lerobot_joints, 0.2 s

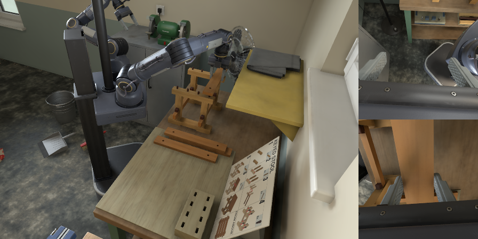R joints 31 40 56 77 -51 88 -22, 528 -254 285, 0 0 -100, 74 -67 0, 52. L joints -45 -66 -31 111 -31 99 -39, 191 382 376, 43 -44 -79, -71 -70 0, 110. Torso joints 563. Base. Camera -101 -1291 928, 30 72 -62, 94 -34 5
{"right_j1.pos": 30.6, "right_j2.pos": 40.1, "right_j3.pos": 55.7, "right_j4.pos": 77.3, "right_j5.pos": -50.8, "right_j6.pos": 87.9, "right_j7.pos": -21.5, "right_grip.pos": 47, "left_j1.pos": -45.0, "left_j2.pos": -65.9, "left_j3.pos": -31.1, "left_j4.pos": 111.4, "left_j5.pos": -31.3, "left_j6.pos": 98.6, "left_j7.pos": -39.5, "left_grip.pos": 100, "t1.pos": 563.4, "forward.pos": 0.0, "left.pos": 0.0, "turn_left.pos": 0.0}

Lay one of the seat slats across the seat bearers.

{"right_j1.pos": 31.0, "right_j2.pos": 40.2, "right_j3.pos": 55.6, "right_j4.pos": 77.8, "right_j5.pos": -51.0, "right_j6.pos": 87.2, "right_j7.pos": -21.6, "right_grip.pos": 38, "left_j1.pos": -45.0, "left_j2.pos": -65.9, "left_j3.pos": -31.1, "left_j4.pos": 111.4, "left_j5.pos": -31.3, "left_j6.pos": 98.6, "left_j7.pos": -39.5, "left_grip.pos": 100, "t1.pos": 563.4, "forward.pos": 0.0, "left.pos": 0.0, "turn_left.pos": 0.0}
